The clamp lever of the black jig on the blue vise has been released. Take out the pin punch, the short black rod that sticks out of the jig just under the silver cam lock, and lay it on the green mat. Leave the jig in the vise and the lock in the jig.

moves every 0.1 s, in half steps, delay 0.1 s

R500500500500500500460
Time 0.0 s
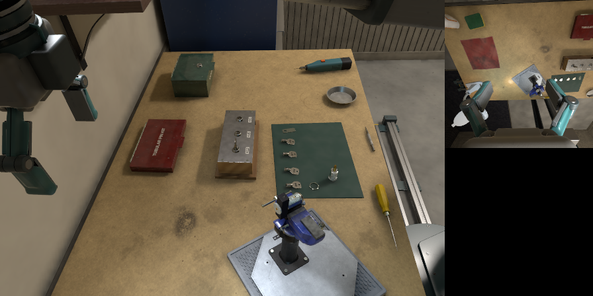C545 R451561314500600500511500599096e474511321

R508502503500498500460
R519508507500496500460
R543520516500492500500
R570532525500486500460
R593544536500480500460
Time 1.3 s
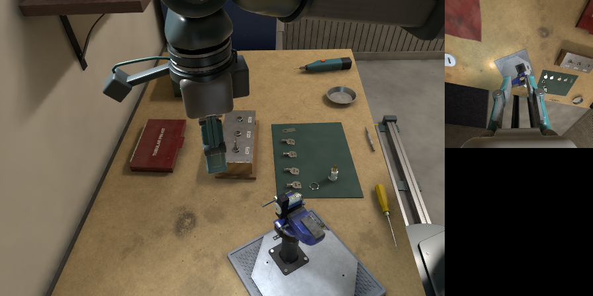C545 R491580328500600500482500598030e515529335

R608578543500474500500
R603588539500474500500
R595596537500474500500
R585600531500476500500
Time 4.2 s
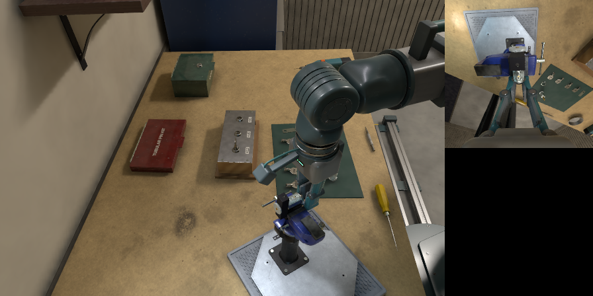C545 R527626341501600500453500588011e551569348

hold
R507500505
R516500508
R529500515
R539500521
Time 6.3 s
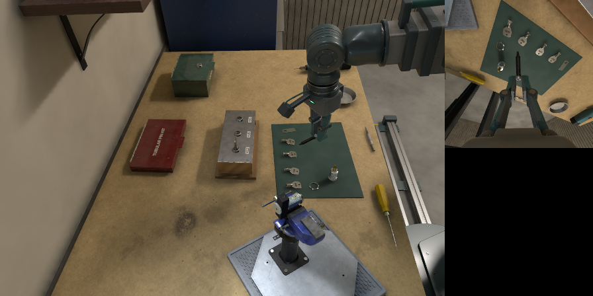C545 R546641401508600504453501588011e566581394

R555534618
R555540612
R546558591
R535578568
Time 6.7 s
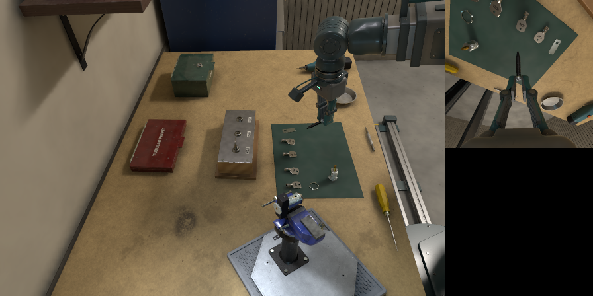C545 R555647421508600504453500588011e574586410

R520588539
R508584518
R502564505
R500544500
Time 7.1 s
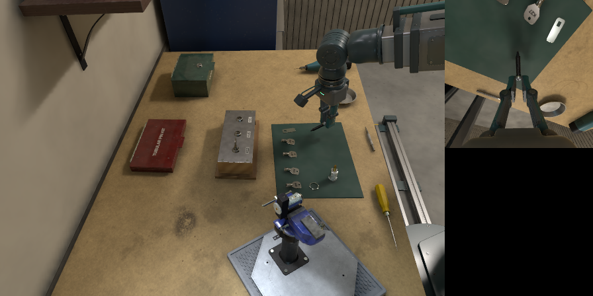C545 R560660430508600504453500588011e577597417

R498528499
R500522500
R500514500
hold
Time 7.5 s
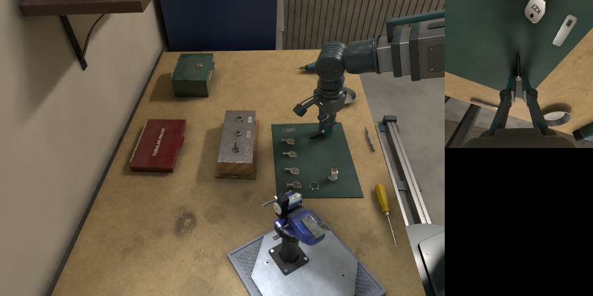C545 R560667430508600505453500588011e577602417

hold
hold
R500500500500500500524
hold
hold
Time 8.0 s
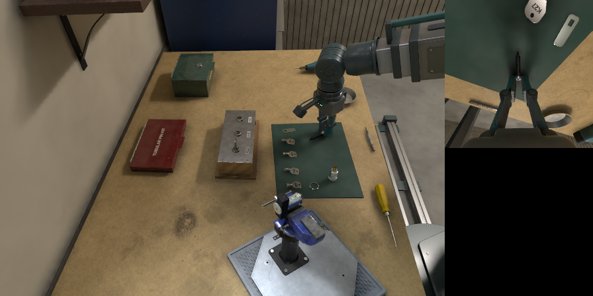C545 R560668430508600505453500588012e577603417

hold
hold
hold
R500494500
R500486500
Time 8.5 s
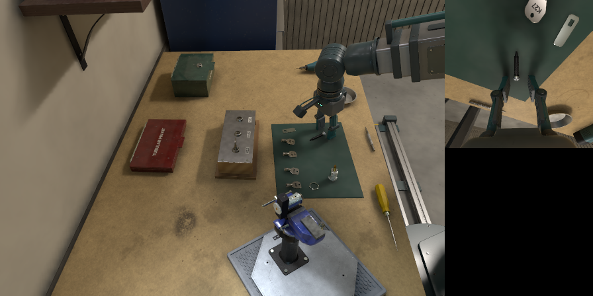C545 R560668430508600505453500588035e577603417

R498466499
R497444501
R495420502
R494400504
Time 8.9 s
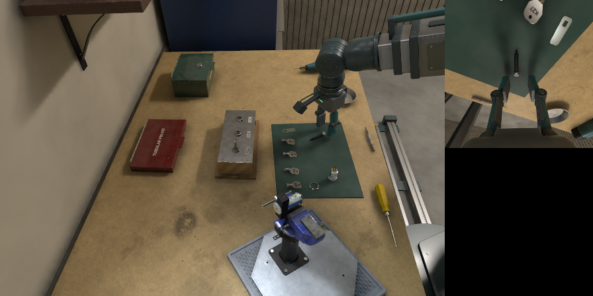C545 R560663430508600505453500588035e577599417

R492394504
R492398504
R492416504
R492440504
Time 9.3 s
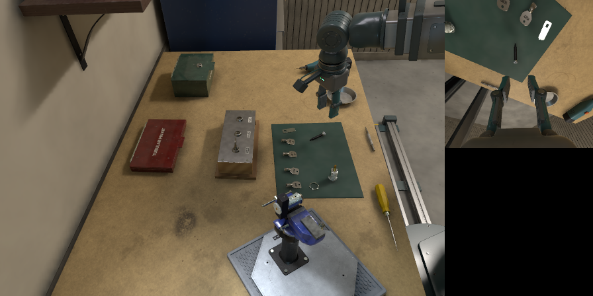C545 R559646430508600505453500588035e576585417

R495464502
R497482501
hold
hold
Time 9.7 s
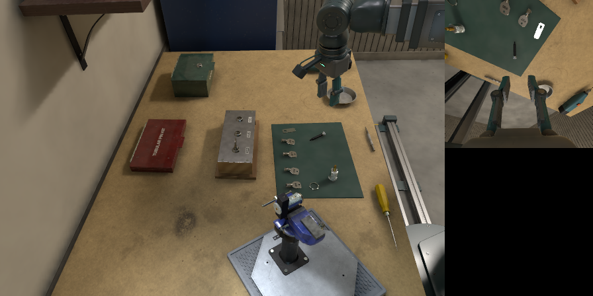C545 R558638431508600505453500588035e576579417

hold
hold
hold
hold
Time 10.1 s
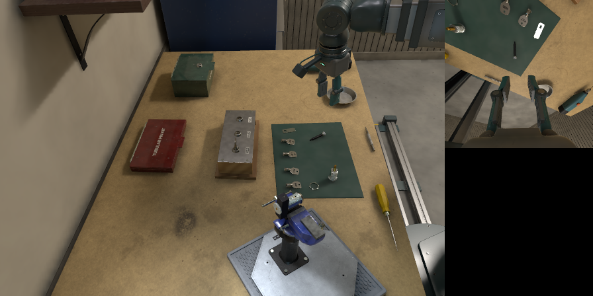C545 R558638431508600505453500588035e576579417

hold
hold
hold
hold
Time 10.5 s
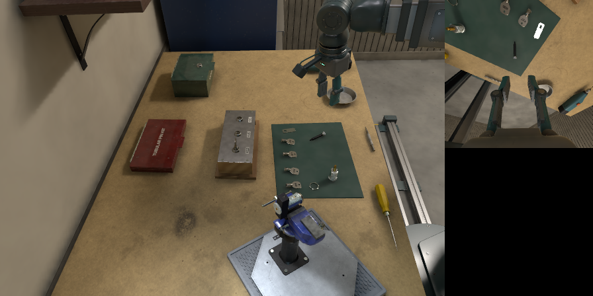C545 R558638431508600505453500588035e576579417

done
